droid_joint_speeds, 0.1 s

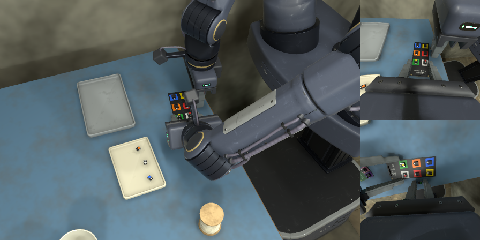R joints -48 42 -28 107 0 43 40, 410 -44 817, 0 0 -100, -28 -96 0, 18. L joints -3 52 0 91 40 59 51, 464 -6 816, -23 -79 -57, -96 28 0, 42. Torso joints 423. Camera 736 463 1511, -30 -53 -79, -88 47 1

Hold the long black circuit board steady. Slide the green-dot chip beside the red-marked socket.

[-0.02, -0.02, -0.01, 0.00, 0.00, 0.02, 0.01, 0.78, 0.00, 0.00, 0.00, 0.00, 0.00, 0.00, 0.00, 0.62, 0.000]
